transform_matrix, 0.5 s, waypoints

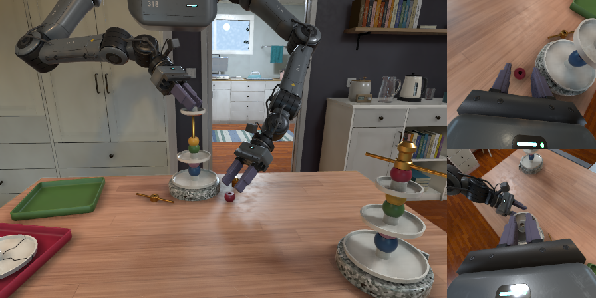R 435 23 1082, 52 57 -64, 74 -67 0, 20. L 511 119 876, 36 -68 -64, -88 -47 0, 43. Base. Camera 1161 -49 1186, -93 20 -30, 21 98 1
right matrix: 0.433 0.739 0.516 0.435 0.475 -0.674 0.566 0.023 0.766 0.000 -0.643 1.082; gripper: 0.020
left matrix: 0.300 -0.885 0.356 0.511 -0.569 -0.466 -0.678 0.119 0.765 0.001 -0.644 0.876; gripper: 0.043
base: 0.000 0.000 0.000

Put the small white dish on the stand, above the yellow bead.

right matrix: 0.432 0.740 0.516 0.435 0.475 -0.673 0.567 0.023 0.767 0.000 -0.642 1.070; gripper: 0.012
left matrix: 0.302 -0.884 0.357 0.513 -0.570 -0.468 -0.676 0.116 0.765 0.000 -0.645 0.872
